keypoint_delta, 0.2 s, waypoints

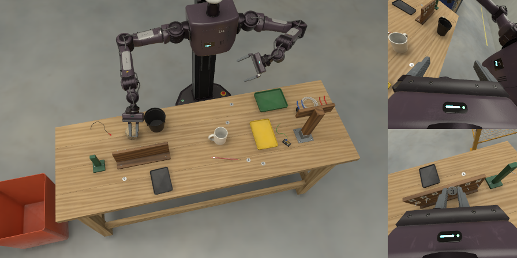R -333 1531 782, -1 65 -76, -100 0 2, 24. L 277 1395 1121, -88 47 -12, -33 -42 84, 110. Base. Camera 1729, 0 88 47, 100 0 0

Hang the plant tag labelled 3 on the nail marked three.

R520535520514500506524500498 L500500500500500500500500500 B500500500
